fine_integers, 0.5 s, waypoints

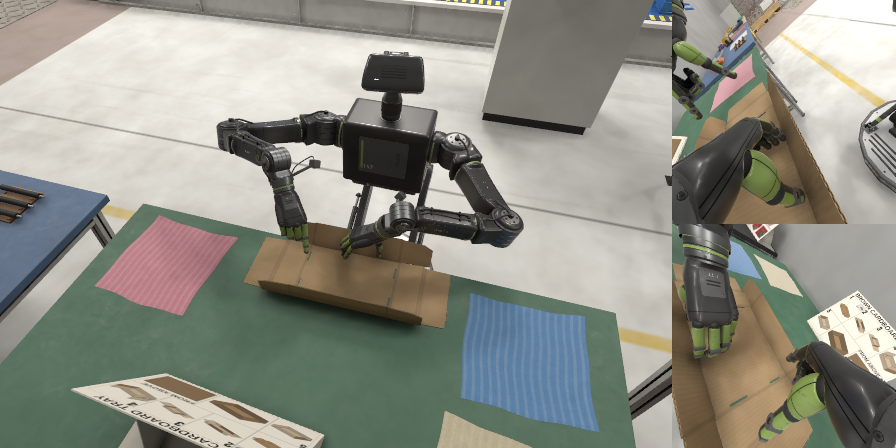R 484 -142 120, 6 4 -100, 78 62 7, 71, tips 15 -12 123, 15 104 124, 6 43 74, -10 40 66, -22 39 59. L 409 26 25, -2 2 -100, -6 100 2, 76, tips 15 -1 125, 21 -92 125, 4 -93 125, -12 -93 122, -27 -93 108. Base. Camera 1194 219 1014, -64 -23 -73, -32 95 -2
48421,-14168,12010,13478,28003,957,7089,1543,-1239,12269,1538,10359,12444,617,4339,7443,-1009,4019,6629,-2174,3905,5949,40891,2562,2522,918,-31240,-244,7638,1497,-91,12472,2106,-9201,12539,414,-9258,12510,-1242,-9286,12159,-2740,-9341,10767,0,0,0

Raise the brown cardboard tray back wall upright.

48414,-14172,12011,13477,28001,958,7084,1557,-1237,12338,1533,10539,12375,620,4331,7443,-1005,4001,6629,-2150,3908,5945,40871,2563,2511,911,-31235,-251,7645,1478,-97,12474,2129,-9213,12540,357,-9248,12524,-1245,-9267,12160,-2766,-9426,10698,-1201,0,0
